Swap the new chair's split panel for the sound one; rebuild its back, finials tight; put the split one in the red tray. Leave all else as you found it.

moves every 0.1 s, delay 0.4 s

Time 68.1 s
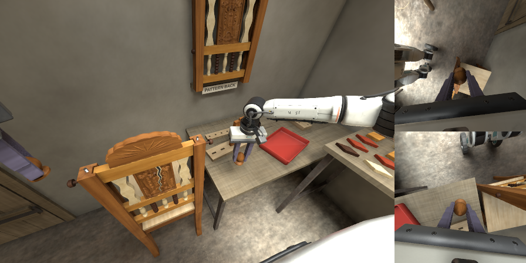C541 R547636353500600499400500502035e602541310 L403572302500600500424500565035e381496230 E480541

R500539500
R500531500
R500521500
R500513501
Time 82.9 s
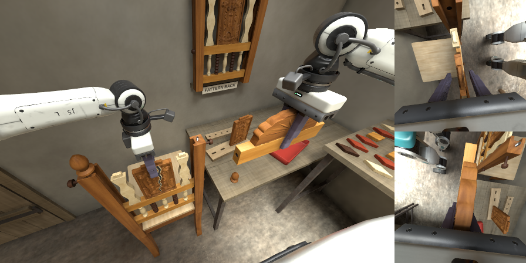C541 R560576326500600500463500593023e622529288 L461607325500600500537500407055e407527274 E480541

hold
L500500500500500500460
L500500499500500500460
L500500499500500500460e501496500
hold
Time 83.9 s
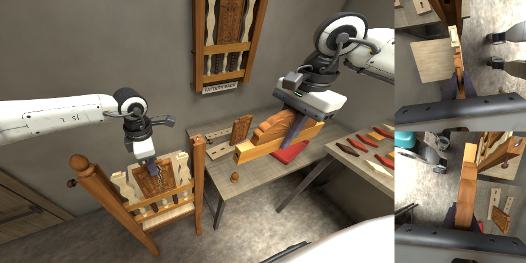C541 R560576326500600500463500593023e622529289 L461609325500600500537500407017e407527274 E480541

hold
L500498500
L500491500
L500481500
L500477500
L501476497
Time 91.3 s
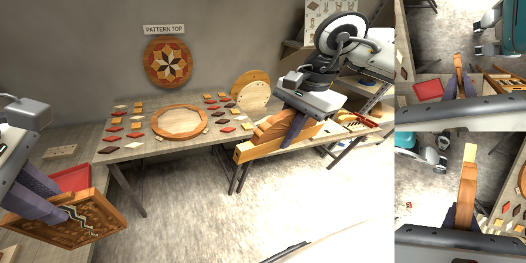C541 R560576326500600500463500593023e621529292 L437571278500600500536500407017e375511237 E480541

B525500501
B513500500
L501498498501499500500
hold
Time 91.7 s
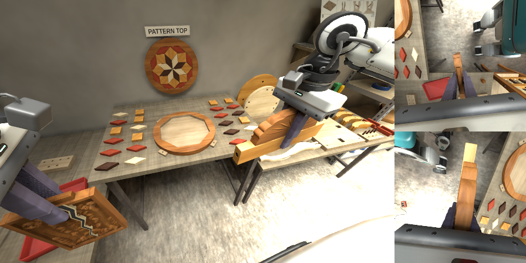C541 R560576326500600500463500593023e621529290 L437571278500600500536500407017e375511236 E480541

hold
hold
hold
hold
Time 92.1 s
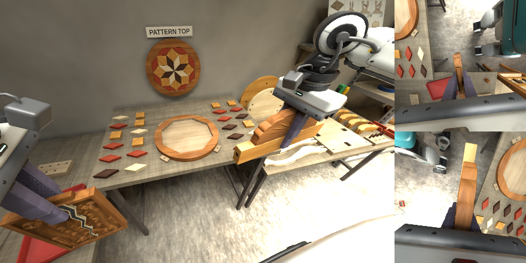C541 R560576326500600500463500593023e622529288 L437571278500600500537500407017e376511234 E480541

hold
E507499
E528500
E559500
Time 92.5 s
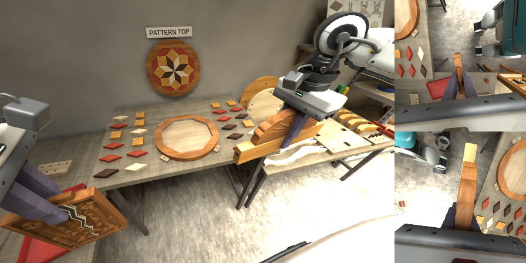C541 R560576326500600500463500593023e622529288 L437571278500600500537500407017e376511234 E480541

E592500
E616500
E626500
E620500
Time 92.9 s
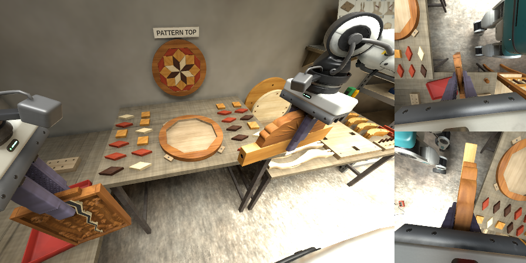C541 R566576322500600500469500595023e625529280 L440571282500600500531500405017e376511242 E484541

E599500
E565500
hold
hold
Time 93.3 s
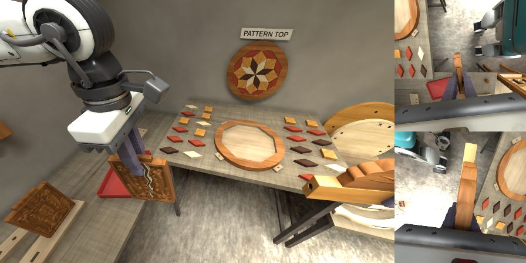C541 R604576272500600500524500597023e632529206 L476571305500600500476500403017e401511305 E516541

hold
hold
hold
hold
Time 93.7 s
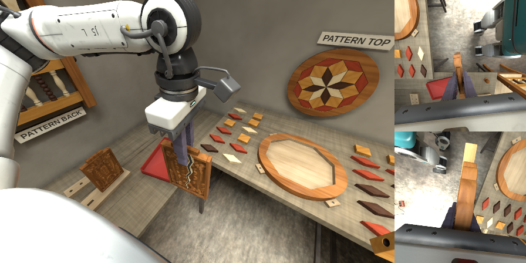C541 R611576248500600500545500589023e623529177 L493571309500600500455500411017e419511325 E528541

L494500524
L489502549
L486503558
L486503558
L486502557
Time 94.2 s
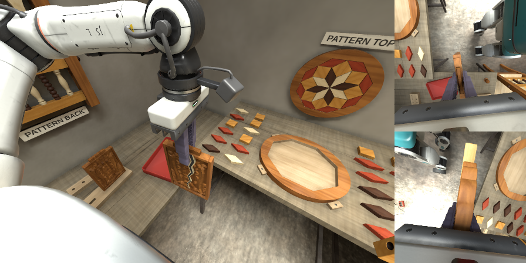C541 R611576248500600500545500589023e623529176 L492571313500600501455501411017e418512326 E529541

L487502557502500500500e497504500
L487502558505499498500e497502499
L487502559508498497500e495505499
L488502560509498496500e497505500
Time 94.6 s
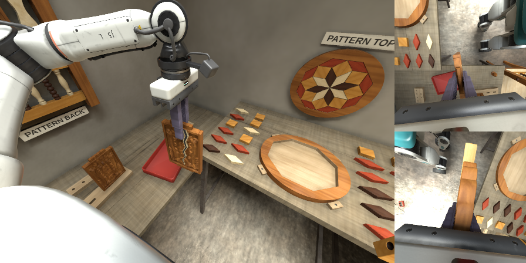C541 R611576247500600500545500589023e623529176 L487572338500600499455500411017e413518325 E529541

L488503559510498496500e498504500
L487507554510498496500
L486511548510498496500
L486518539510498496500
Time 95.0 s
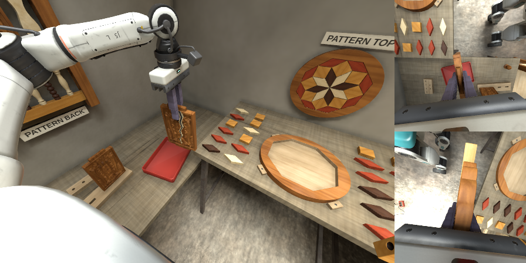C541 R611576247500600500545500589023e623529176 L482574364505600508457509410017e412520325 E529541

L486526531510498496500
L486534522509498496500
L485540513509498496500
L484547505509498497500
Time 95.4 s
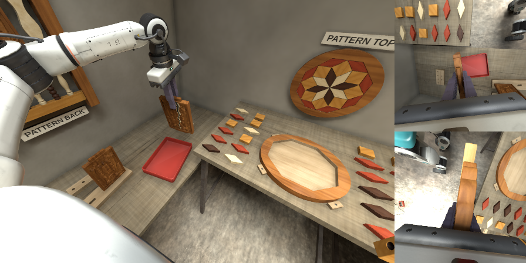C541 R611576247500600500545500589023e623529176 L476579385510597522461525411017e409524325 E529541

L484551500509498497500
L484552498509498496500
L485549497508498496500e484512488
L491530497
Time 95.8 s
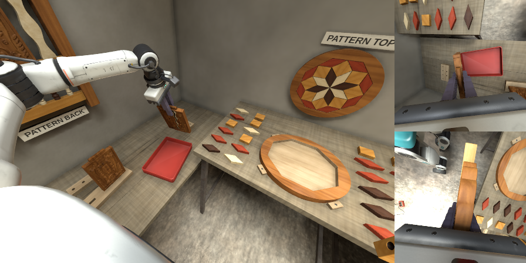C541 R611576247500600500545500589023e623529176 L469597392514592536465539415017e400532321 E529541

L497508498501500500500
hold
hold
hold
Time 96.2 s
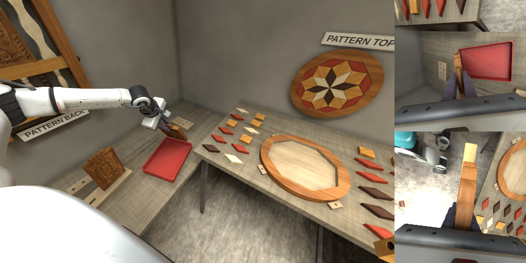C541 R611576247500600500545500589023e623529176 L464617391518587546469549419017e394537316 E529541

hold
L498513505
L497527510501500499500
L496533511
L496529509
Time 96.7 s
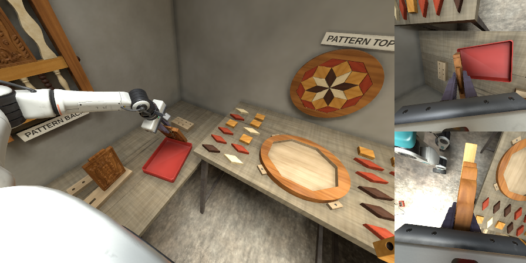C541 R611576247500600500545500589023e623529176 L463617391518587546469549419017e394538316 E529541

L498522505
L499516502500500501540
L499508501500500500540
L499502500500500500540
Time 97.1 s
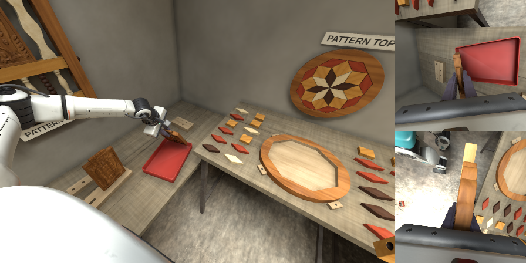C541 R611576247500600500545500589023e623529176 L462630395519587547469550419017e397541319 E529541

L499501500500500500540
L499501500500500500540
L499500499500500500540
L500499500500500500540
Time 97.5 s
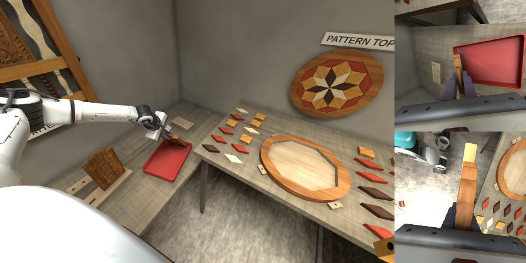C541 R611576247500600500545500589023e623529176 L462634396518586547469550419017e399543320 E529541

L500499500500500500540
L500500500500500500538
L500500500
L500501499
